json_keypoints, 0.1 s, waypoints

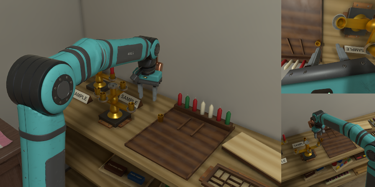R 691 219 129, 5 2 -100, -39 92 0, 50. Camera -80 -537 782, 60 62 -51, 71 -70 -2
{"arm": {"points": [685.2, 215.9, 248.5, 704.3, 186.4, 128.5, 677.1, 251.0, 128.8]}}

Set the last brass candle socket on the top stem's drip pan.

{"arm": {"points": [719.9, 178.6, 202.8, 738.4, 148.6, 82.8, 702.4, 208.7, 82.7]}}
